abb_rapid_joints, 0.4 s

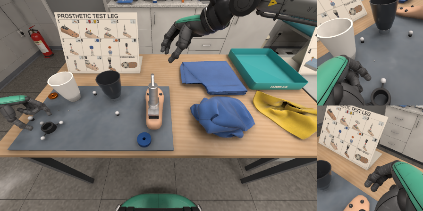R joints 114 50 -96 107 -87 46 -125, 534 -31 1056, -11 49 -86, 96 27 3, 40, tips 14 19 124, 24 74 125, 7 74 126, -10 41 66, -21 39 60. L joints 40 96 -54 87 147 -60 -50, 407 444 866, -22 -42 -88, -88 47 0, 37, tips 15 -12 124, 15 -82 125, 6 -44 74, -10 -40 66, -21 -39 60. Torso joints 221. Base. Head 0 42. Camera 148 0 1266, 63 0 -77, 0 -100 0
T_ROB_R: MoveAbsJ [114.3,50.1,-95.8,107.3,-87.5,45.9,-125.3], vmax, fine, tool0;
T_ROB_R: g_MoveTo 40.3;
T_ROB_R: Set_thumb [14.3,19.0,123.9];
T_ROB_R: Set_index [23.8,74.2,125.4];
T_ROB_R: Set_middle [6.7,74.4,125.6];
T_ROB_R: Set_ring [-9.7,40.6,65.8];
T_ROB_R: Set_little [-21.0,39.5,59.6];
T_ROB_L: MoveAbsJ [40.1,95.5,-53.9,86.8,146.5,-59.7,-50.0], vmax, fine, tool0;
T_ROB_L: g_MoveTo 36.6;
T_ROB_L: Set_thumb [14.8,-11.5,124.3];
T_ROB_L: Set_index [14.9,-82.1,125.1];
T_ROB_L: Set_middle [6.4,-44.0,74.2];
T_ROB_L: Set_ring [-9.8,-40.2,65.8];
T_ROB_L: Set_little [-21.3,-39.2,59.6];
Set_torso [221.1];
Set_base [0.0,0.0,0.0];
Set_head [0.0,41.9];

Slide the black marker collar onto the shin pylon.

T_ROB_R: MoveAbsJ [104.7,47.3,-94.2,99.7,-78.0,44.6,-149.8], vmax, fine, tool0;
T_ROB_R: Set_thumb [14.1,18.4,123.9];
T_ROB_R: Set_index [24.6,74.8,125.3];
T_ROB_R: Set_middle [6.5,75.1,125.6];
T_ROB_R: Set_little [-20.8,39.5,59.7];
T_ROB_L: MoveAbsJ [39.9,95.5,-54.2,85.8,146.6,-59.5,-50.6], vmax, fine, tool0;
T_ROB_L: Set_thumb [14.4,-11.4,123.8];
T_ROB_L: Set_index [14.8,-82.2,125.1];
T_ROB_L: Set_middle [6.4,-44.0,74.3];
T_ROB_L: Set_ring [-9.8,-40.1,65.8];
T_ROB_L: Set_little [-20.6,-38.7,59.8];
Set_base [-0.1,0.0,0.0];
